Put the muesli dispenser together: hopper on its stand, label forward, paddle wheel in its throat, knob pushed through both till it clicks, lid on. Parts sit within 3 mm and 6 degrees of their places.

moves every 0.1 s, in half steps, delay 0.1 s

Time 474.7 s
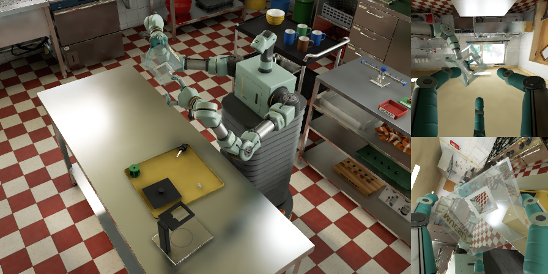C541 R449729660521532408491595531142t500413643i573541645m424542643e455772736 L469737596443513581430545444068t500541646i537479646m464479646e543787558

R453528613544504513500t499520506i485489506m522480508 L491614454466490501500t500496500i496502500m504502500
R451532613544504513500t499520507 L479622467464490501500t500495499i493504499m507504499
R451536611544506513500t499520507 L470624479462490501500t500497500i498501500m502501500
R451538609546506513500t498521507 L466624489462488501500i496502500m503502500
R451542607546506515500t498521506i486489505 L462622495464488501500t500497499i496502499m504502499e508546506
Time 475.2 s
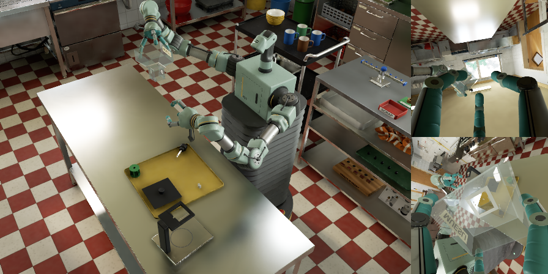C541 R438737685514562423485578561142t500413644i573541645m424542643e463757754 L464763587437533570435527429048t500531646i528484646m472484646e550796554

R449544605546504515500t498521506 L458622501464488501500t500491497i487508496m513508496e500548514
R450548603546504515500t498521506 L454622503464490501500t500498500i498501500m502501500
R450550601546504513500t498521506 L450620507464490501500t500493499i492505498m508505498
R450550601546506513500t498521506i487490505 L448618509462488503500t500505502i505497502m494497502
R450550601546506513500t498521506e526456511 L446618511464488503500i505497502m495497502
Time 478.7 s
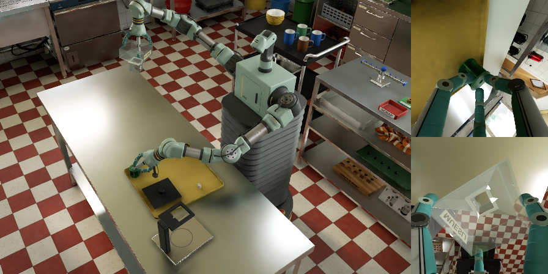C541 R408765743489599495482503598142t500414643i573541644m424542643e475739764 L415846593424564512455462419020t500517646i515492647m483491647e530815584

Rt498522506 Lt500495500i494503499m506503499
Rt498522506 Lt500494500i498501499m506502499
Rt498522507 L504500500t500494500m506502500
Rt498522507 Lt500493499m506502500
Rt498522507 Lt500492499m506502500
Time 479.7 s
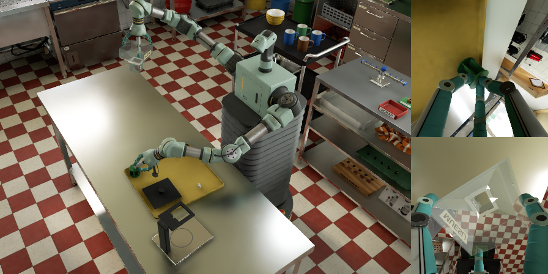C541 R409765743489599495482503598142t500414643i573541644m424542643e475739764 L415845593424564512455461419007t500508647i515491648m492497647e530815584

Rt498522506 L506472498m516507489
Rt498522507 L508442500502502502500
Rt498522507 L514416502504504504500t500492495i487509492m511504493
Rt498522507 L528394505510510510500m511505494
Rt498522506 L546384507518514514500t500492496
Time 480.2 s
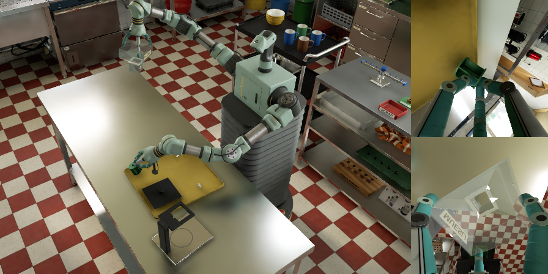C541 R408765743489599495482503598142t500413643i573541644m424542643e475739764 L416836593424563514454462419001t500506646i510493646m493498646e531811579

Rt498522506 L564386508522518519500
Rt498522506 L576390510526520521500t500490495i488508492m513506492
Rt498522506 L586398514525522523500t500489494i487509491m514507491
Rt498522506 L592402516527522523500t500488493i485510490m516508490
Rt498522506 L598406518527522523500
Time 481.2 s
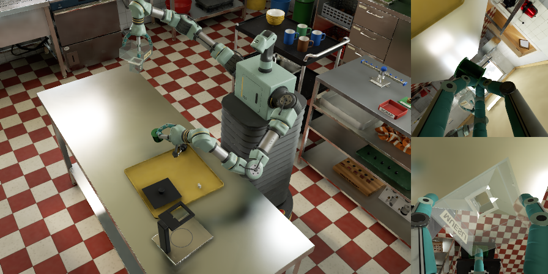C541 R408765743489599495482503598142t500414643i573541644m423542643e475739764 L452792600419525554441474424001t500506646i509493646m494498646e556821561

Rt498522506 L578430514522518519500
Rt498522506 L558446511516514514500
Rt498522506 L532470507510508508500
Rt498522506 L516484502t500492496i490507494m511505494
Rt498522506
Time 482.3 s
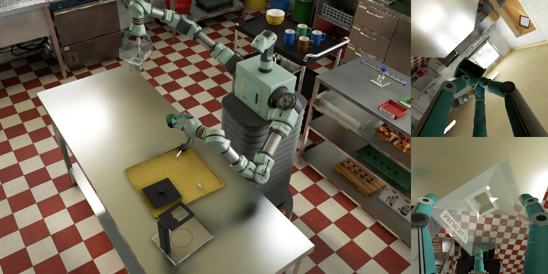C541 R407765740489599494480504598142t500414643i573541644m423542643e473739759 L467779601423509563437477426001t500507646i509493646m493498646e564824558

Rt498521506 B503526556
Rt498521506 B503530565
Rt498522506 B503532568
Rt498522506 B504531565
Rt498522506 B503526557
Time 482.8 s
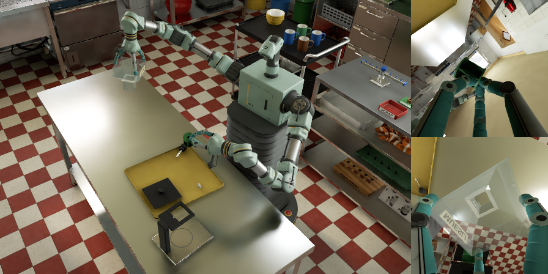C541 R406765686490599493460503591142t500414643i573541644m423542643e465739719 L494780563411509545454478414001t500507646i509493646m493498646e599824543

Rt498521506 L498496510 B502520545
Rt498521506 B501512528
Rt498522506 B502506513
Rt498522506 B503505513
Rt498521506 B506511527
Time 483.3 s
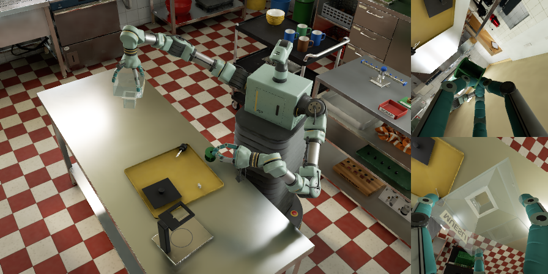C541 R410764659491599492449503586142t500414643i573541644m423542643e464739701 L511779548406508534465477409001t500507646i509493646m493498646e615824540

Rt498521506 B510519545
R514490484t498521506 B513525559
Rt498521506i491492504 B515529566
Rt498521506 B515530568
Rt498522506 B514528563
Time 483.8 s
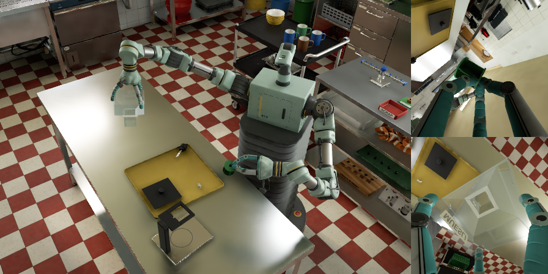C541 R419765612493599490434503575142t500414643i573541644m423542643e465739660 L539780521402509516483478404001t500507646i509493646m493498646e646824534

Rt498522506 B511523554
Rt498521506 B508516540
Rt498521506 B505509523
Rt498521506 B503504512
Rt498521506 B506504516
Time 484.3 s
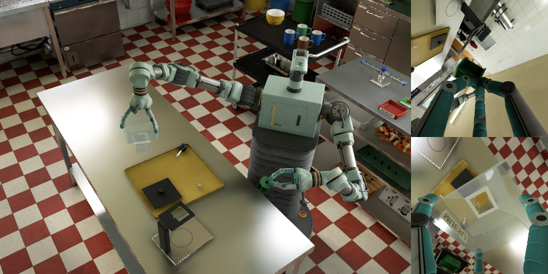C541 R432765578494599489423503564142t500414643i573541644m423542643e469739637 L565779507400508501497477403001t500507646i509493646m494498646e665824534

Rt498521506 B511509532
Rt498521506 B517515549
Rt498521506 B521519562
Rt498521506 B524522568
Rt498521506 B524522568
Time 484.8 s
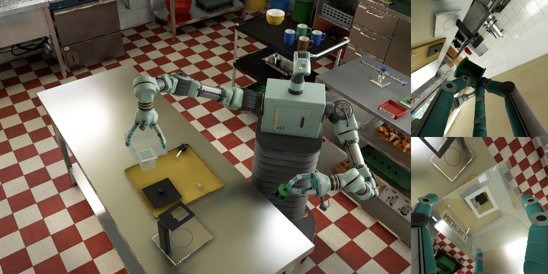C541 R447765542497599489414503551142t500414643i573541644m423542643e477739601 L589780492401509485512478403001t500507646i509493646m494498646e688824535

Rt498521506 B522520562
Rt498521506 B518516553
Rt498521506 B512511538
Rt498521506 B506506521
Rt498521506
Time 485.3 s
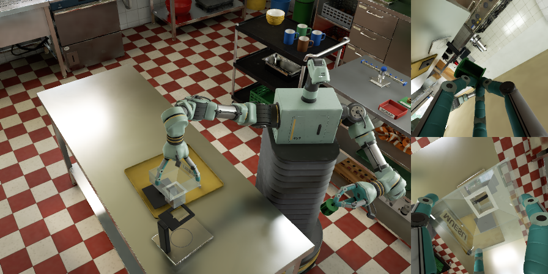C541 R475765502498599488406503534142t500414643i573541644m423542643e489739571 L623780480406509467530478407001t500507646i509493646m494498646e709824540

Rt498521506
Rt498521506
Rt498521506
Rt498521506
Rt498521506
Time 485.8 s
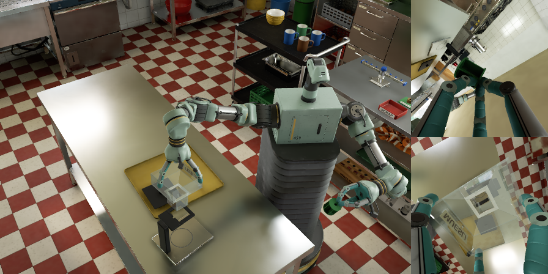C541 R474765502499599488406503534142t500414643i573541644m423542643e490739570 L623779481406509467531477408001t500507646i509493646m494498646e708824540

Rt498521506
Rt498521506
Rt498521506
Rt498521506
Rt498521506
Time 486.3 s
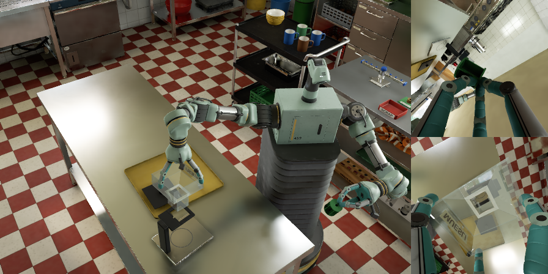C541 R474765502499599488406503534142t500414643i573541644m423542643e490739570 L623780481406509467531477408001t500507646i509493646m494498646e708824540

R504496502t498521506
R506512502t498521506
R510534502t498521506m521479507
R510550502t498521506
R506546502t498521506
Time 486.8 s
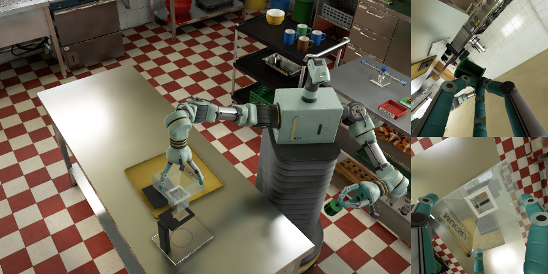C541 R475769502499599488406503534142t500414643i573541644m424542643e487743571 L624780480406509467531478408001t500507646i509493646m494498646e708824540

R504530502t498521506
R504512504t498521507m520479508
Rt498521507
Rt498522506
Rt498522506
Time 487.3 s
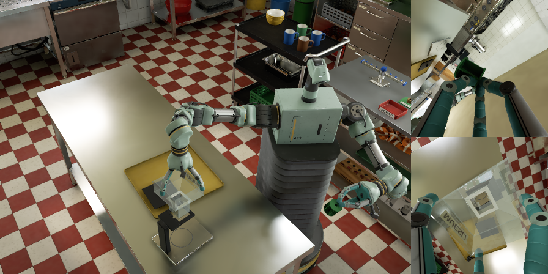C541 R476775502499599488406503534142t500414644i573541644m424542643e486746572 L623780481406509467531477408001t500507646i509493646m494498646e708824540

Rt498522506
Rt498521506
R502496502t498521506
R502502500500498500500t498521506
R502506498t498521506
R502510498500498500500t498521506
R502510500t498521506
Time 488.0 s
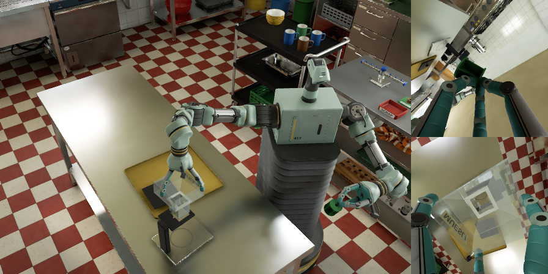C541 R475776501499599488406503533142t500414644i573541644m423543643e485747572 L623780481406509467531477408001t500507646i509493646m494498646e708824540

R502506504t498521506
Rt498521506
R504496510t498521506
R504496512t498521506
R504500510t498521506
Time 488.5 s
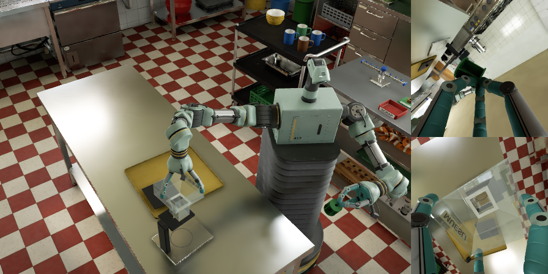C541 R475778502499599488406503533142t500414644i573541644m423543643e485748573 L623780481406509467531477408001t500507646i509493646m494498646e708824540

R502504506t498521506
R502510502t498521506
R502516498502500500500t498521506
R502524490508500500500t498521506
R502532482514500498500t498521506m521478508
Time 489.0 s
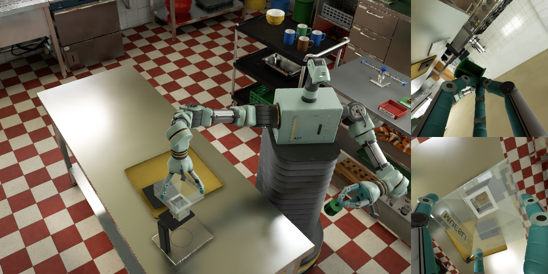C541 R475780502499599489406503533142t500414644i573541644m423542643e484750572 L623780481406509467531477408001t500507646i509493646m494498646e708824540

R503538476518500498500t498521506
R501538478518500498500t498521506
R500536486t498521506
R502530498t498521506
R502524504t498521506
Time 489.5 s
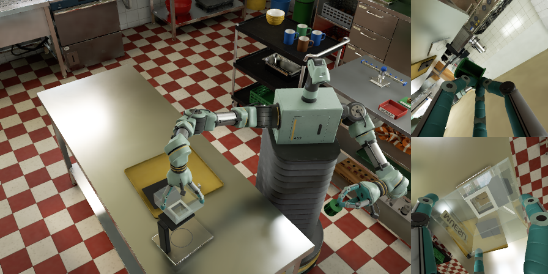C541 R475789497501600500406500533142t500414644i573541644m423542643e488751564 L623780480406509467531478407001t500507646i509493646m494498646e708824540

R502516506t498521506
Rt498521506
R504500502t498521506
Rt498522506
Rt498521506
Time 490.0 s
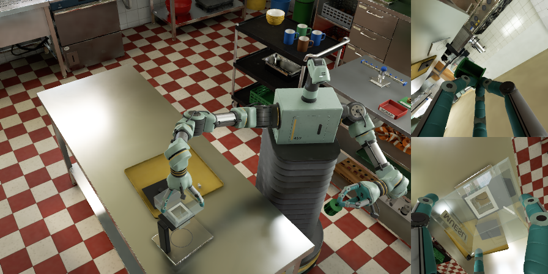C541 R475792498500600500406500533142t500414643i573541644m423542643e487752565 L624780481406509467531477408001t500507646i509493646m494498646e708824540

Rt498521506
R502498504500500500500t498515505i494494503m516487507
Rt499504502i498498501m504496503
Rt500499499i501501500m499500499
Rt500498498i501501500m498500498
Rt500497498i502502500m497501498
Rt500496497i504502498m496502497
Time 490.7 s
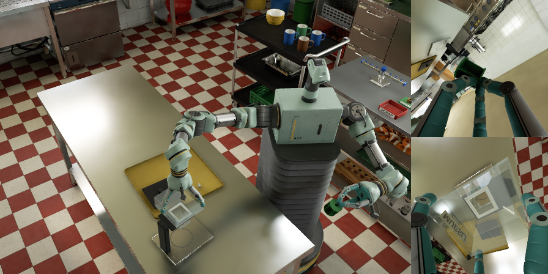C541 R475793498500600501406500533142t500411641i576543644m421544641e487752565 L623780480406509467531477408001t500507646i509493646m494498646e708824540

Rt500489493i511507491m489507492
Rt500492495i509506492m492506493
Rm497503497
Ri502501498m502500501
R502494502 L500498502
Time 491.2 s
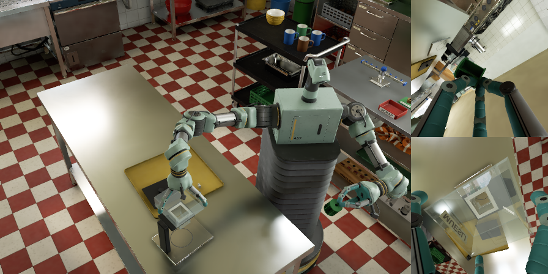C541 R475793498500600500406500533142t500401636i585549636m414550635e487752565 L623780481406509467531477408001t500507646i509493646m494498646e708824540

R502482502 L488500498496500506500
R504464502 L472504491492502510500
R506442504t500501501 L450508485486504518500
R512430504502504498500t500505504i496498504m505497504 L437510478481504524500
R522434507504508494500t500512508i490495508m511494508 L425514474479504528500
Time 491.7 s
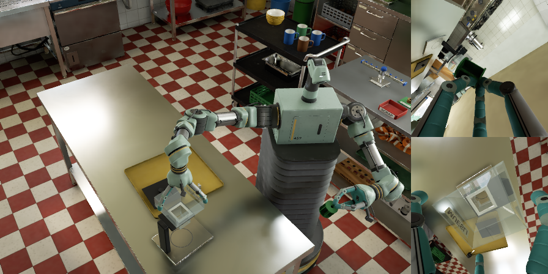C541 R476785498501600500406501534142t500403637i585549637m416549637e490747563 L616781478405498468531474409001t500507646i509493646m494498646e700829540

R532446509508514490500t500512508i489494508m511494508 L427514472479504528500
R542458509510516488500t500512507i488493508m510494507 L439512479483504524500
R546466509510518486500t500509504i489494505m510494504 L454506485488502518500
R552472507510518486500t500507502i490494503m510494502 L476502493
R556476505510518486500t500506501i490494501m510494501
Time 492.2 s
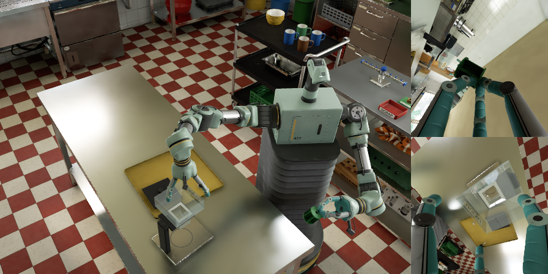C541 R484776499510599507411506545142t500420647i568539647m433539647e495740560 L603783473406480472533469411001t500507646i509493646m494498646e684836541

R560480505510518486500t500505500i490494500m510494500
R560482503510520486500t500505500i491495500m510494500
R560486501510520486500t500509500i491495500m509494500
R562490499510518484500t500509500i491495500m510494500
R562492499508518484500t500509500i491495500m510494500
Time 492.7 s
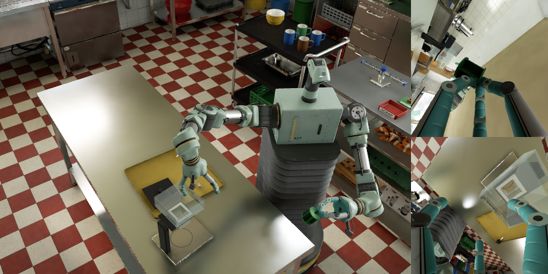C541 R497773499522597512419511558111t500432647i553531647m448530647e498739557 L603783473406479472534468411001t500507646i509493646m494498646e684836541

R564492500508518484500t500508500i491495500m510494500
R564492500510520486500t500508500i491494500m510494500
R564494498510520486500t500509500i490494500m510494500e510504482
R564496496510518486500t500509500i490494500m510494500
R564498496508518484500t500509500i490494500m511494500
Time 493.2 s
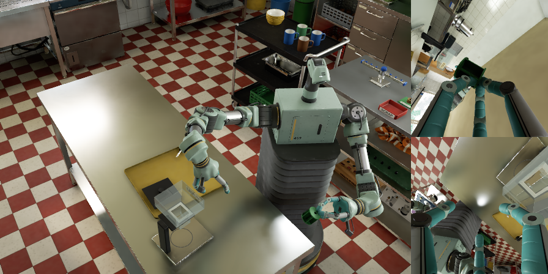C541 R510772497534593515430515570080t500445647i540523647m462521647e499740555 L603783473406479472534468411001t500507646i509493646m494498646e684836541

R564498496508518484500t500509500i489494500m511494500e504514482
R564500494510520484500t500510500i489494500m511494500
R564498492510520486500t500511500i489494500m511494500
R564500492510520486500t500512500i488493500m511494500
R562500491510518486500t500513499i488493499m511494499
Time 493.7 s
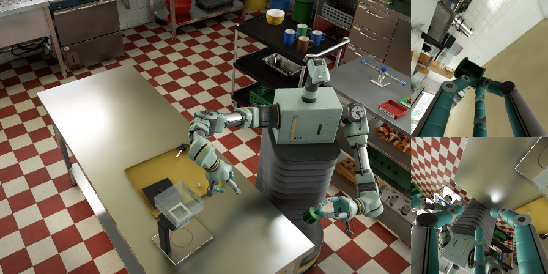C541 R524772495546587516442516580046t500461647i524514647m478513647e499744553 L603783473406479472534468411001t500507646i509493646m494498646e684836541

R562502491508518484500t500513499i489494499m505497499
R562502489508518484500t500513500i494497500m505497500
R562502489510520484500t500512500i496498500m503498500
R562502487510520486500t500512500m503498500
R562502485510520486500t500502499i495497498m505497498
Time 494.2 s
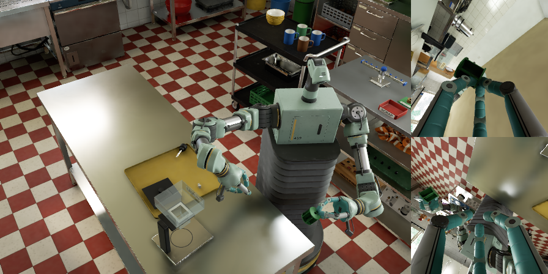C541 R537773492558580515456515588018t500480647i514508647m486508647e499751549 L603783473406479472534468411001t500507646i509493646m494498646e684836541

R560502485508518486500t500506496i489493494m512493494
R560504485510518484500t500503499i497498499m503499499
R558504485510520484500t500509497i493496496m507496496
R558504483510520484500t500513495i488493492m511494492e511542476
R556504483510520484500t500499502i505503503m494503503
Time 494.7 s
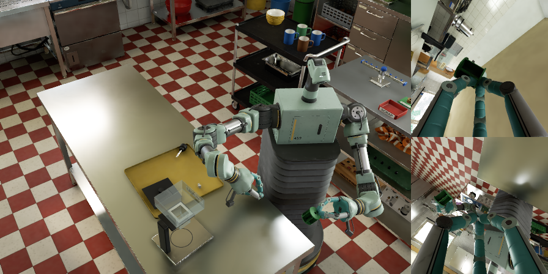C541 R549774488567573513469513594002t500488644i507503643m493504643e499756546 L603783473406479472534468411001t500507646i509493646m494498646e684836541

R556504483508518486500i507505504m493505504
R556504483508520486500
R556504483508520486500
R554506481510520484500
R554506481510518484500
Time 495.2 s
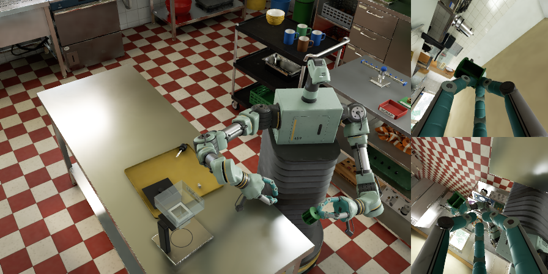C541 R562775483577564506486508599013t500485646i513507647m487507646e501766542 L603783473406479472534468411001t500507646i509493646m494498646e684836541

R553506479510518484500
R553506479510518486500
R551506479510520486500
R549506479510520486500
R549506479508518486500
